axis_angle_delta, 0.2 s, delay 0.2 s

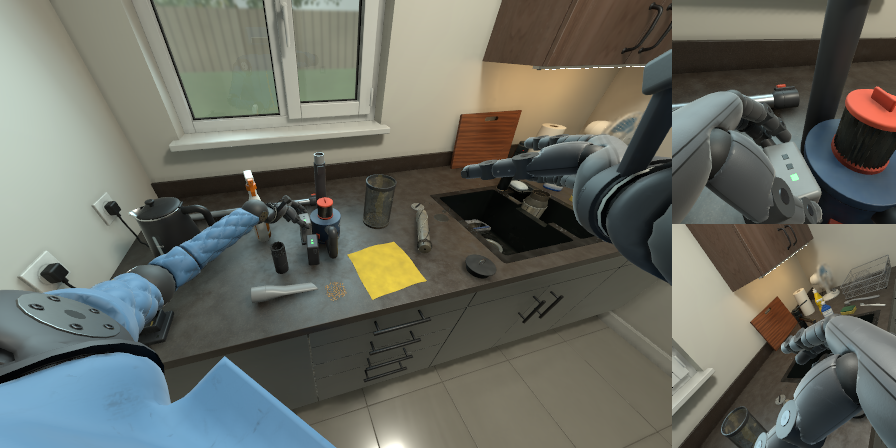R 466 -1 482, 55 75 -37, 82 -57 6, 96, tips 17 -13 122, 29 106 124, 6 107 125, -18 107 121. L 616 490 98, 48 -45 -76, -72 -69 -4, 65, tips 23 -5 124, 27 -87 125, 6 -85 125, -14 -43 57. Camera 101 46 606, 67 40 -62, 51 -86 0

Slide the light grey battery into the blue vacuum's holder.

right position: -0.1 0.0 0.0; rotation: 0.56 -0.83 0.02 0.1
left position: -4.0 -2.2 7.8; rotation: -0.14 0.99 -0.07 0.2; gripper: 9.2; thumb: -0.5 1.3 -0.1; index: 0.1 -1.5 0.0; middle: 0.0 -1.8 -0.1; ring: 0.0 0.3 0.8
